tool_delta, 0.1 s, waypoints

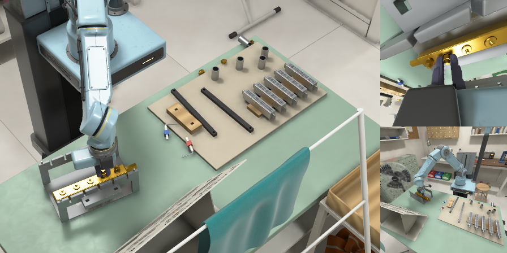R -180 1317 992, 1 100 0, -95 1 -32, 12. Camera 1369, 2 75 66, 100 -3 0

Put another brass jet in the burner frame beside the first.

R503503501499499582488
